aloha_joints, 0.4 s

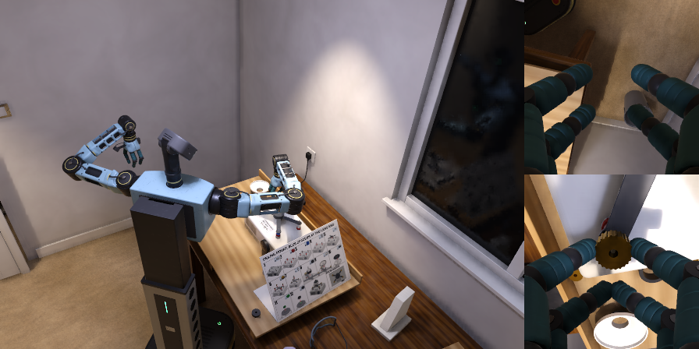R joints 74 66 -76 96 84 -91 -95, 485 -348 234, 0 0 -100, -57 82 0, 21, tips 18 -17 131, 19 20 131, -19 6 127, -19 -6 127. L joints 116 92 -88 124 -74 113 96, 331 372 399, 0 0 -100, 49 87 0, 28, tips 19 22 131, 19 -22 131, -19 -21 131, -19 21 131. Torso joints 757. Base. Camera -1129 -682 1607, 77 20 -60, 27 -96 3
[2.022, 1.604, -1.537, 2.173, -1.298, 1.972, 1.677, 0.25, 0.019, 0.022, 0.131, 0.019, -0.022, 0.131, -0.019, -0.021, 0.131, -0.019, 0.021, 0.131, 1.299, 1.146, -1.321, 1.676, 1.464, -1.582, -1.662, 0.19, 0.018, -0.017, 0.131, 0.019, 0.020, 0.131, -0.019, 0.006, 0.127, -0.019, -0.006, 0.127, 0.757, 0.000, 0.000, 0.000]

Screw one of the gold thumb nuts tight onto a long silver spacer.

[2.023, 1.603, -1.536, 2.173, -1.295, 1.974, 1.679, 0.25, 0.019, 0.022, 0.131, 0.019, -0.022, 0.131, -0.019, -0.022, 0.131, -0.019, 0.021, 0.130, 1.292, 1.178, -1.313, 1.657, 1.469, -1.577, -0.609, 0.06, 0.019, 0.000, 0.124, 0.019, -0.007, 0.120, -0.019, -0.004, 0.122, -0.019, 0.004, 0.122, 0.756, 0.000, 0.000, 0.000]
